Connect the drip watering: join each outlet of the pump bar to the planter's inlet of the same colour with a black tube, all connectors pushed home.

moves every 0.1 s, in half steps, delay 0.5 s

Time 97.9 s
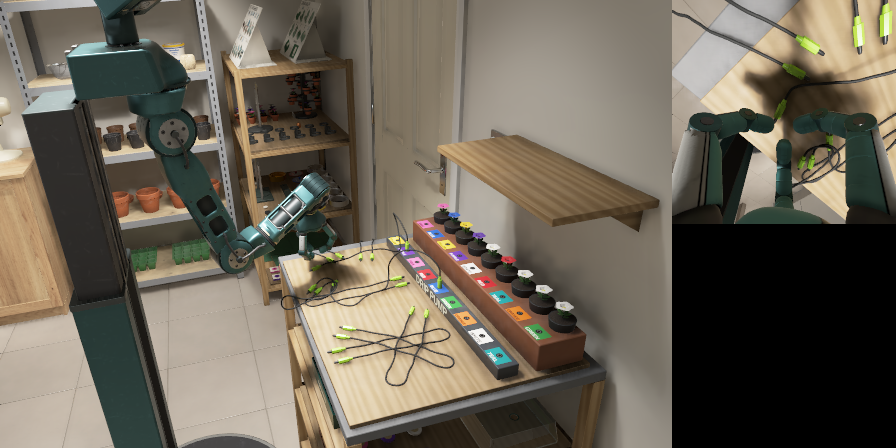C526 R474688593510599506559499420025t500479636i518510636m482510636e427657544

R504530503497500504500
R500520500
R498514500
R500510500
hold
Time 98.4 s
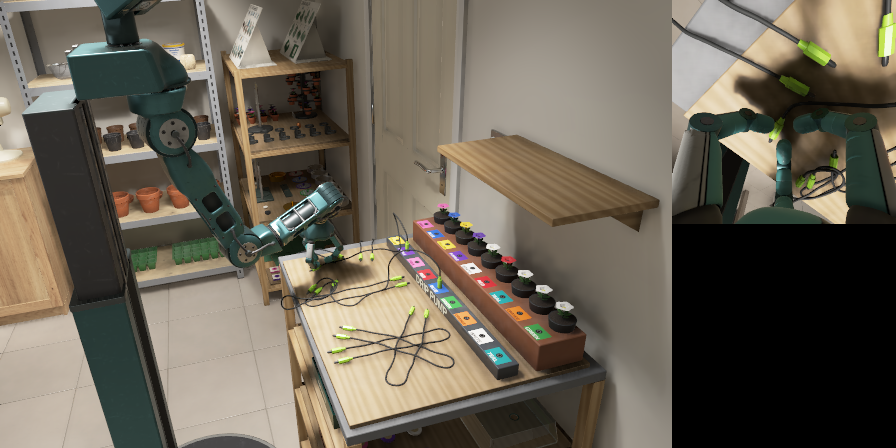C526 R477698596501600501561500421025t500479636i518510636m482511637e432655547

hold
hold
hold
Rt500505500i496498500m504498500
hold
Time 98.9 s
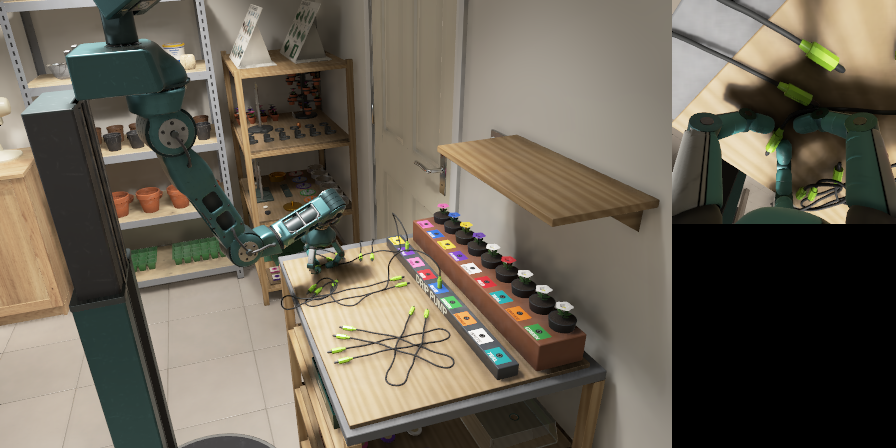C526 R477702596500600500561500421025t500479636i518510636m482511636e433654548

Rt500505500
Rt500504500i496498500m504498500
Ri496498500m504498500
Rt500498500i496498500
Ri496498500m500500501
Ri496498500
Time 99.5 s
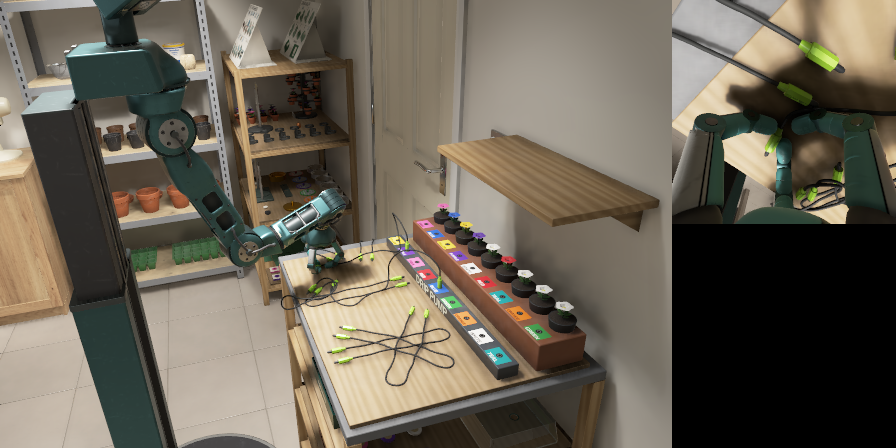C526 R477702596500600500561500421019t500483636i516509636m484509636e433654548

Ri496498501
Rt500500501i496498501
Ri496498501
Ri496498500
Ri496497500
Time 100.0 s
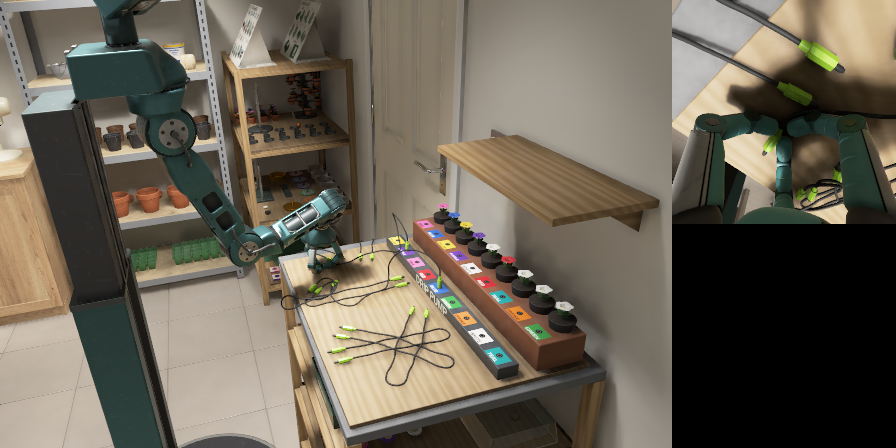C526 R477702596500600500561500420014t500483636i511506636m486508636e433654548

Ri496497500m499500500
Ri496498500
Ri496497500
Rt500502500i499499499m501499500
Rt500504498i496498496m505497497
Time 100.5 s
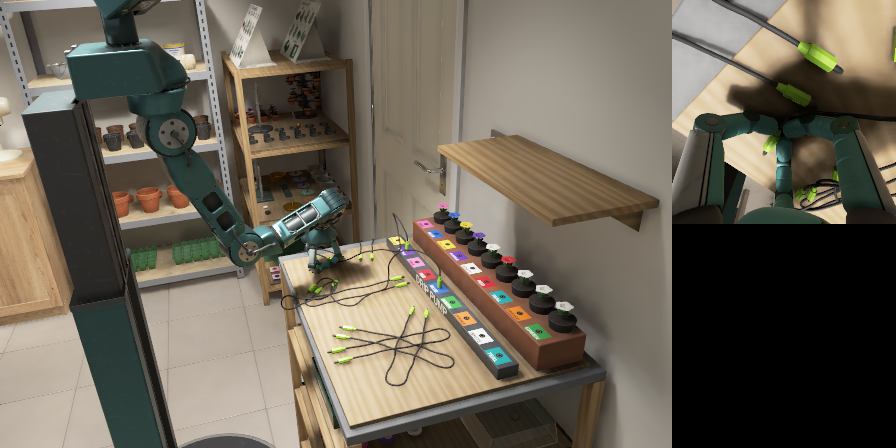C526 R478702596501600500561500420011t500483636i507504636m486508636e433654548

Rt500507496i493496493m508495495
Rt500507496i492495493m508495494
Rm506497496
Rm505497497
hold
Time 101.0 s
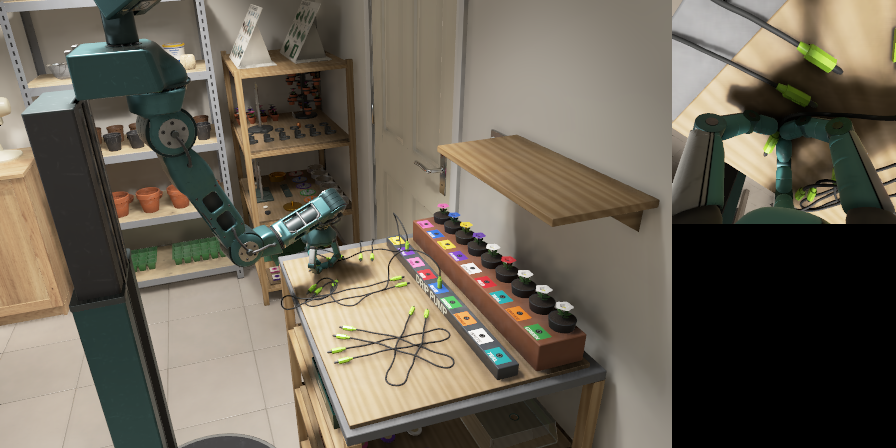C526 R478702596501600501561500420008t500483636i504502636m486508636e433654548

hold
R498500498
R498494498
R500482498t500505498i493496496m503498499
R502468500i495497496m502499499
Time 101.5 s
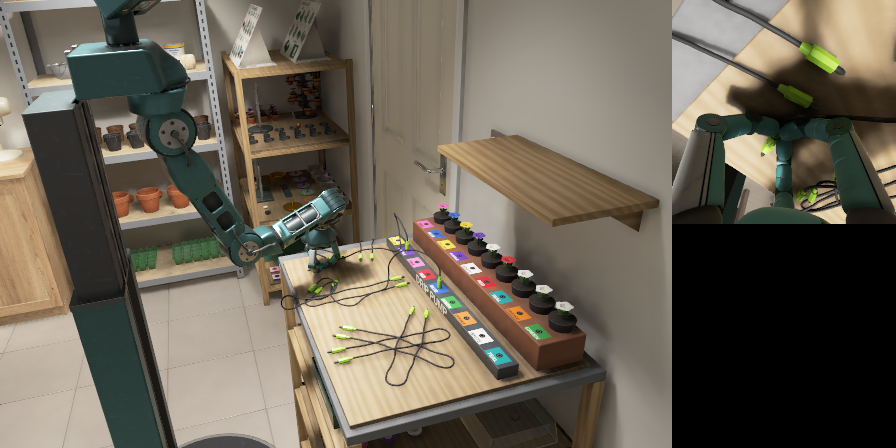C526 R478702596500600501561500421003t500485635i503502635m490506633e433654548

R512454500504502499500i494497496
R529444498507506495500m503498499
R555438491515512487500
R578438487520516480500
R593442484526518475500m503498498
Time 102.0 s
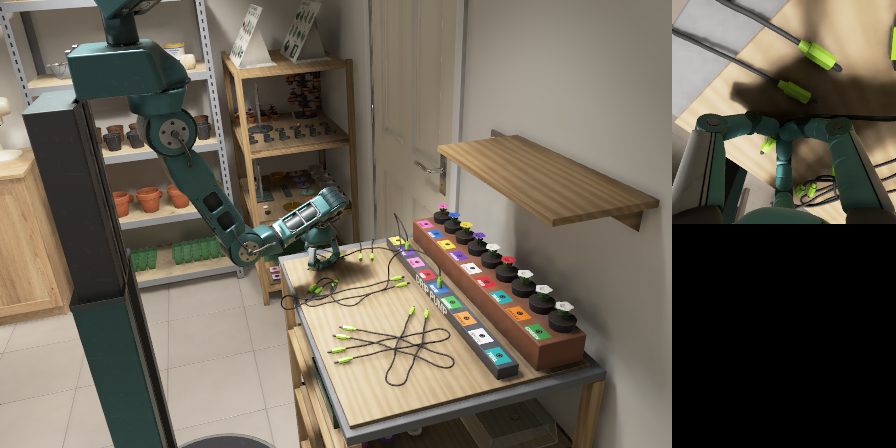C526 R478700596500600500561500420003t500485636i503502636m490506634e433654548

R600444481528518471500
R604446478529518467500t500506497i493496495
R604450478530516463500
R604456478529516459500i492496494m504497497
R607458475527516457500t500507496i491495493m505497496
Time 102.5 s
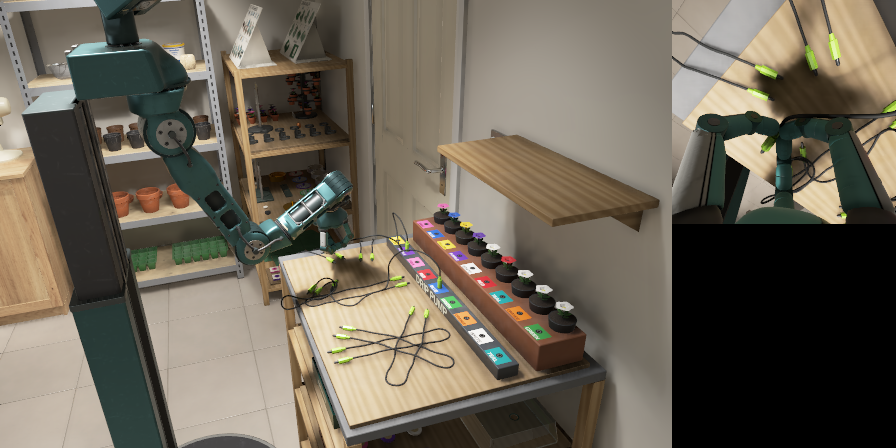C526 R492684594512598513553504415003t500485636i503502636m490506635e438653547

R608460473524516454500t500508496m506497496
R608464473522518451500
R609470473518520451500
R612476472514522450500
R612484470508526451500
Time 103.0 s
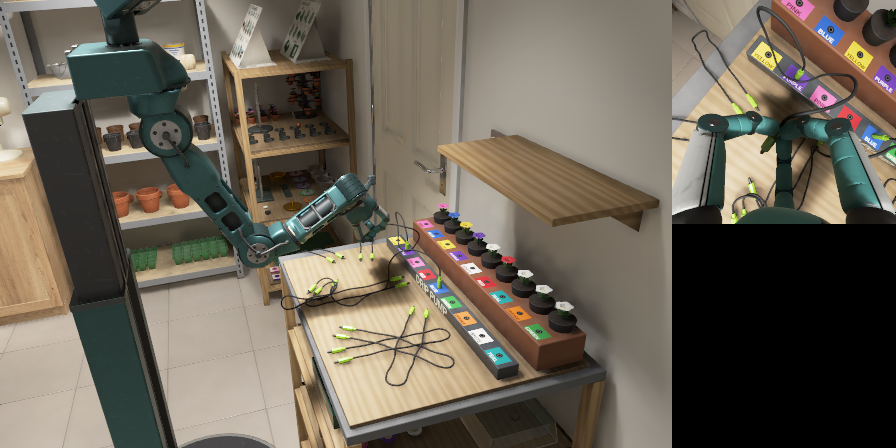C526 R521670589547582534542513410003t500485636i503502636m490506635e443651540

R611494467501530453500
R600510469494532460500
R585524474486530467500
R555534482486522479500
R527538489490514490500
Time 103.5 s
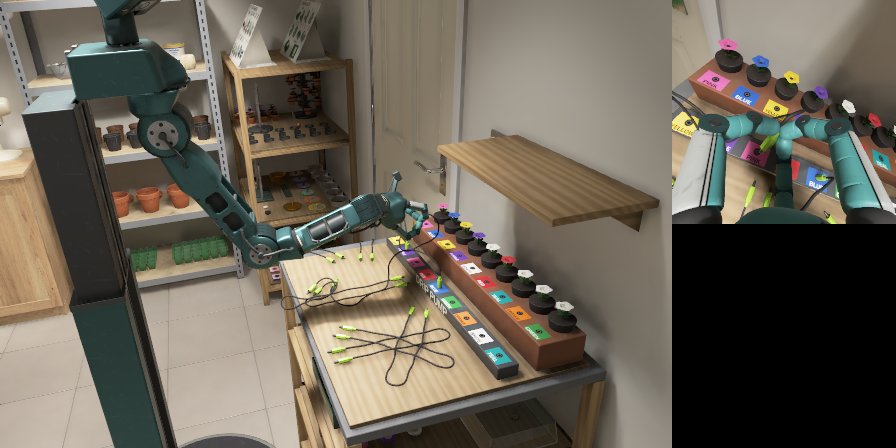C526 R553660581582546533531512406002t500486637i503502636m490505635e446650537

R509532496t500507496i492495494m505497497
R500520500t500506497i493496495m504498498
R498510502
hold
hold
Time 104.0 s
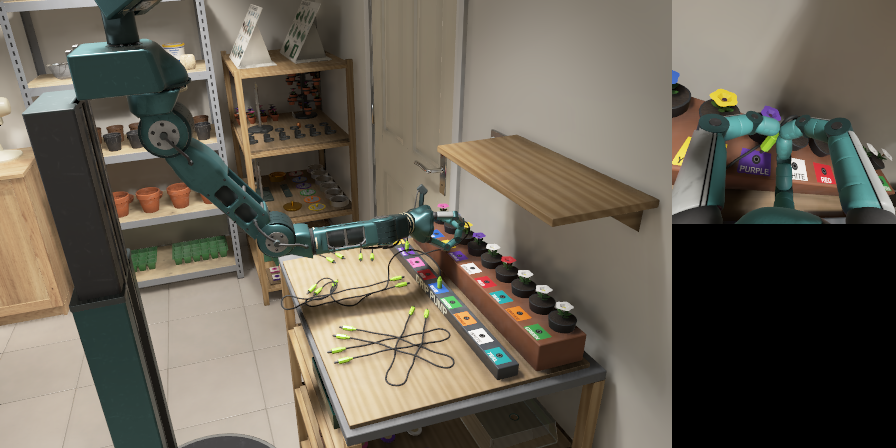C526 R575664573597521508509499400002t500486637i503502636m491505635e455644539

hold
R502506502494500499500
R501514504491498496500
R503520505489498496500
R503524505491498496500
R504520501
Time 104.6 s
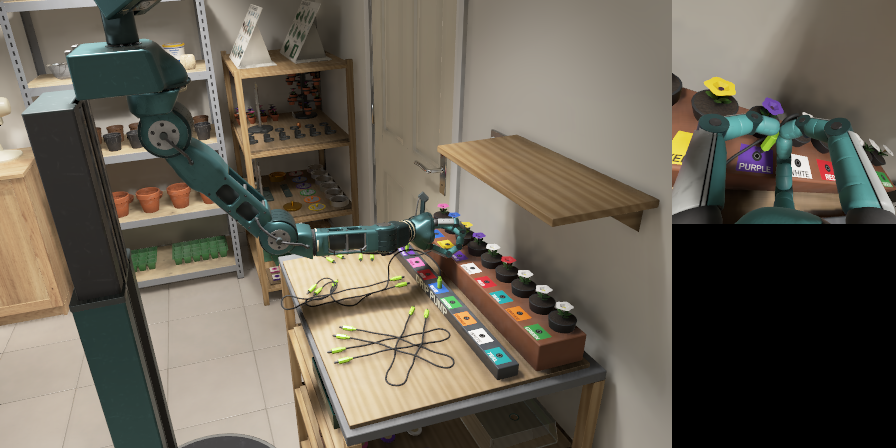C526 R576668573598520507507498400003t500485637i503502637m490506635e457643540

R505514497498500500500
R503510496
R500510498
Ri492495494
Rt500507496i491495493m505497496
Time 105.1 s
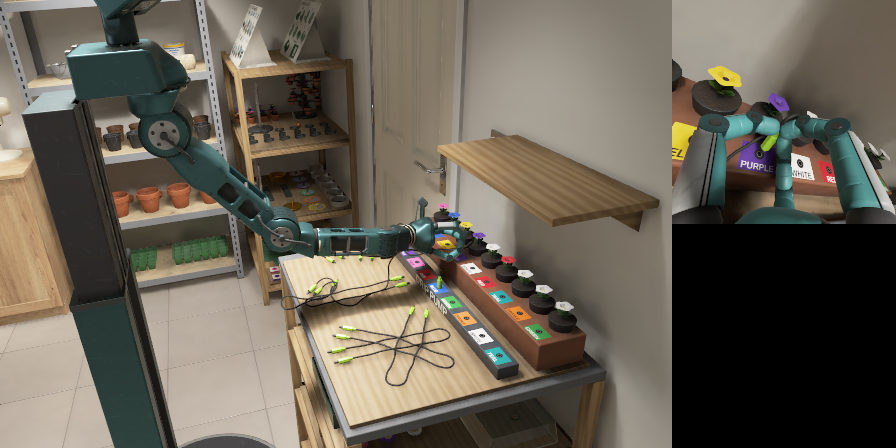C526 R576672573598518506508490401003t500485637i503502637m490506635e459641541

Rt500508495i490494492m506497495
Rm507496495
hold
R498506502501500506500
R496506501500500510500
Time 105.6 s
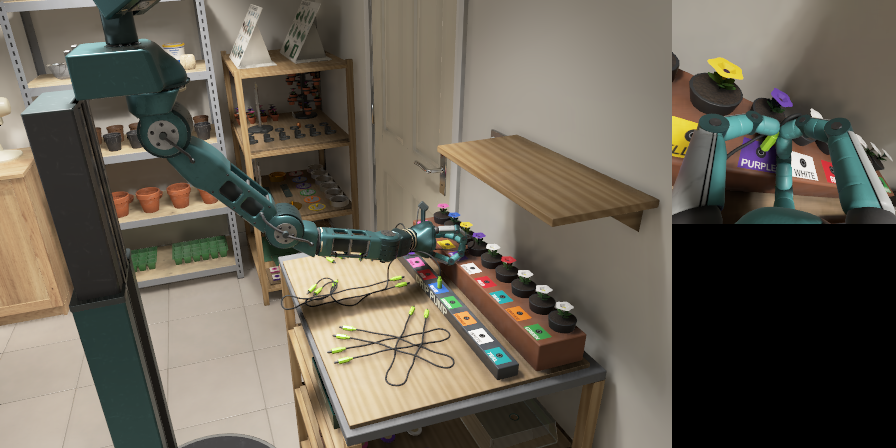C526 R577674573598517506508489401003t500485637i503502637m491505635e461639541

R494506501500498518500
R492506500501500525500
R492506498502502531500
R493506496501502537500
R497508495500502539500
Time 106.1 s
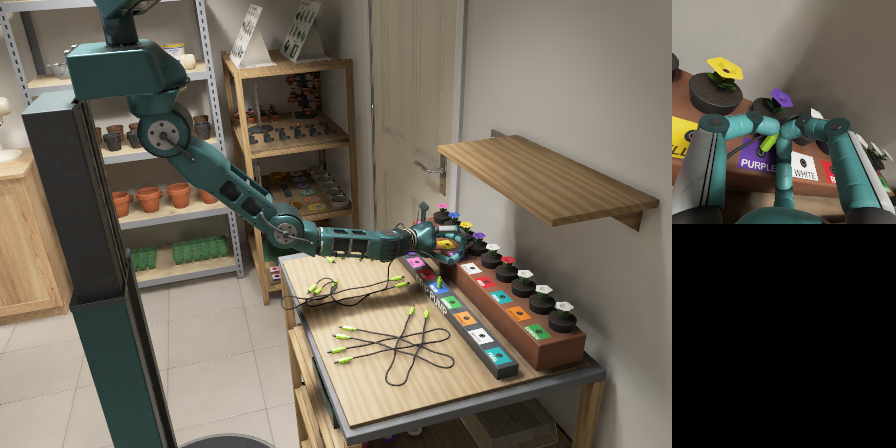C526 R577674573598518506508489401002t500485637i503502637m491505635e461640541

R499510496501502537500t500506497i493496495m503498498
R498514498501502527500t500505497i494497495m502499498
R496516497501502515500i493496495m503498498
R496514497498500508500t500506496m504498497
R496514497t500507496i492495494
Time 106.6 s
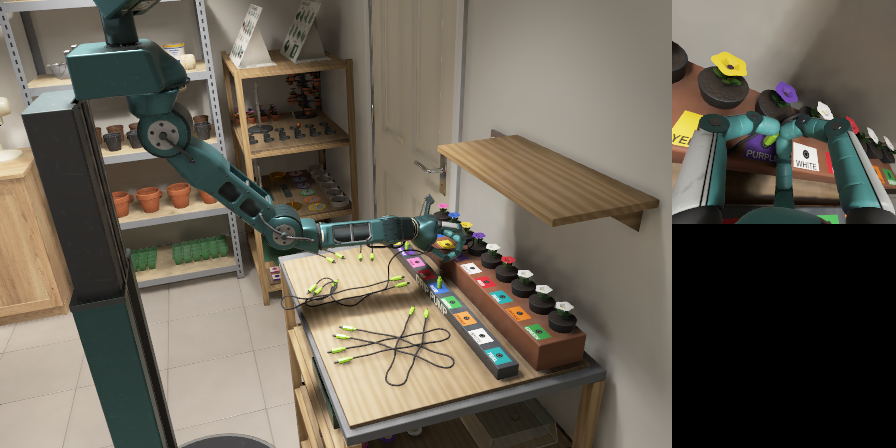C526 R575674573591540506510492401002t500486637i503502637m491505635e460640541

Rm505497497
Rt500508495i491495493m506497496
Ri490494492
R496520497t500509495m507496495
R495528497t500509494i489493491m507496494
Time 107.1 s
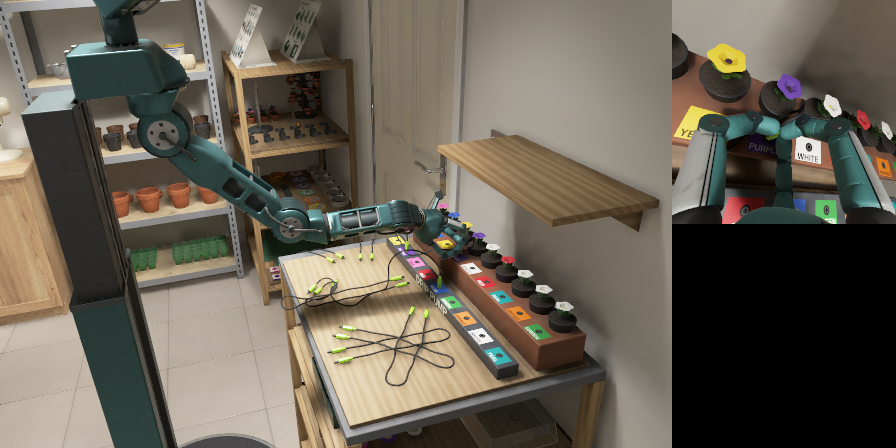C526 R575675573583556506510495401003t500485637i503502637m491505635e465636541

R495536495t500510494i488493490m508495494
R493544494t500510493m509495493
R493548494t500511493i487492489
R493554496
R493552496t500512492i485491488m510494492
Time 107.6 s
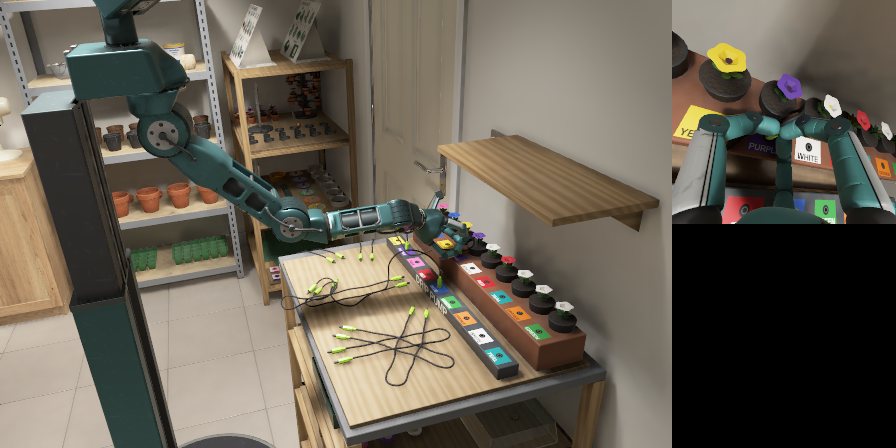C526 R575675573582556506511495401002t500485637i503502637m491505635e465636541

hold
Rt500513491i484491487m511494491
hold
Rt500514491i483490486m512493490
R496536497
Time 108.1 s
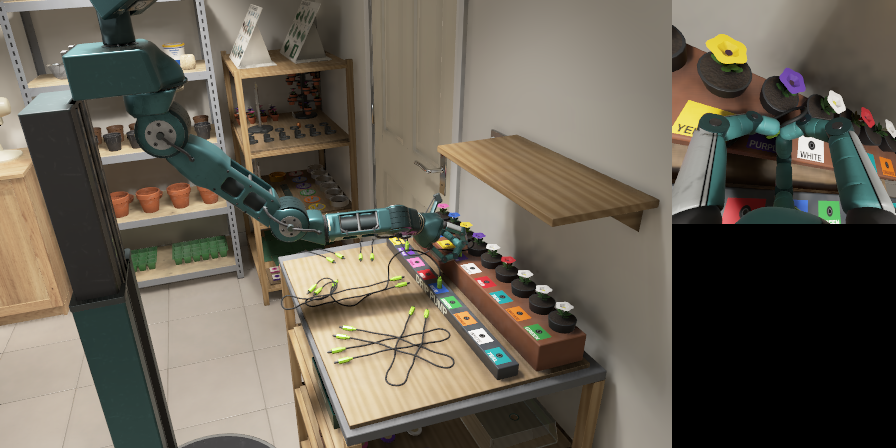C526 R575677572583555506511495401002t500485637i503502636m491505634e465635541

R496528499t500515490i482489485m513492489
R500514500499500506500t500515489i481489483m514492488
R502500500
R502492500t500516488i480489482m515491486
R504486501
R502488500t500516488i480489481m517490485
Rt500515489i482489482m516491486
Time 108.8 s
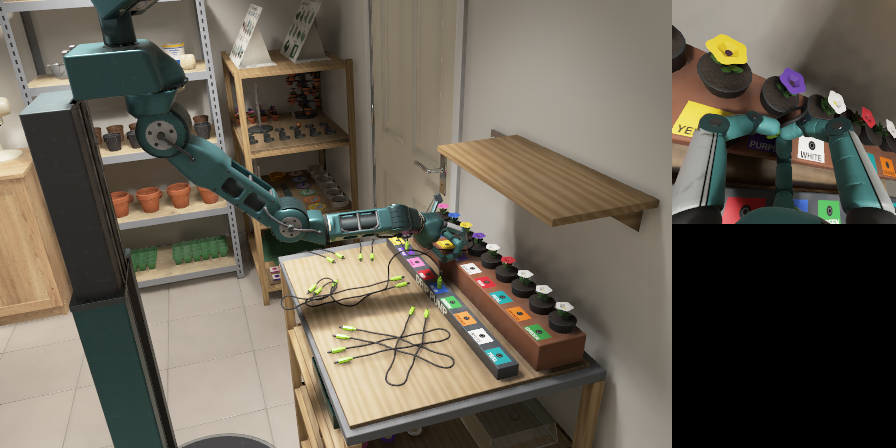C526 R575677572583556506511495401002t500486637i503502636m491505635e465636541

Rt500516487i480488479m518490483
Rt500516488i481489480m518490484
hold
Rt500510491i489494487m512493489
Rt500499497i505503497m500500497
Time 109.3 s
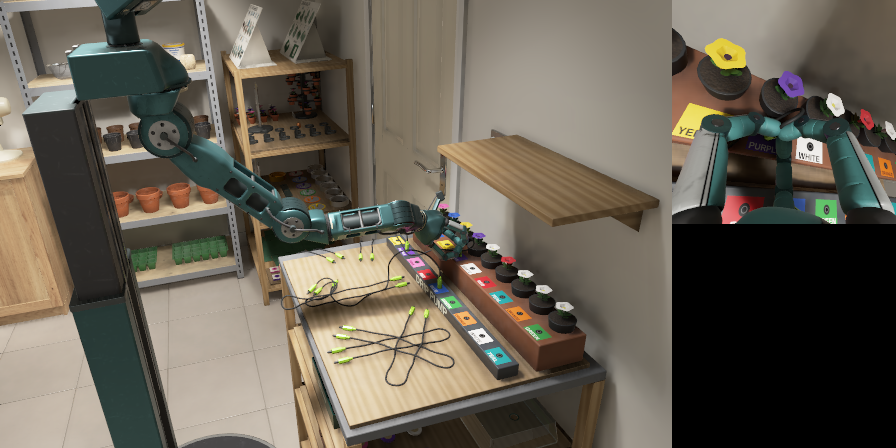C526 R575676572581558506511495401000t500488637i501501636m491505635e465636541

Rt500491500i516509501m492505501
Rt500490500i519511501m491505502
Rt500491501i518510502
Rt500497500i513508501
hold
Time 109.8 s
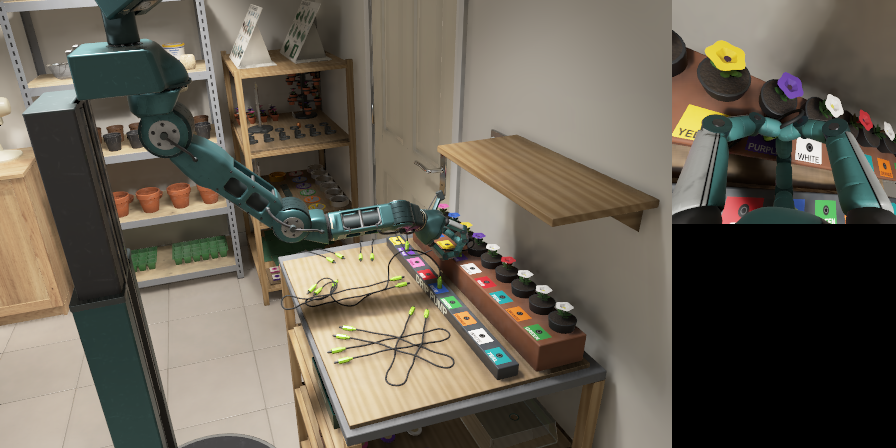C526 R575676572582557506511495401000t500488636i501500636m491505635e465636541

Rt500501500i501501500
R498504500i496498500
R496502501
R490500500i495497500
R482498500i495497500
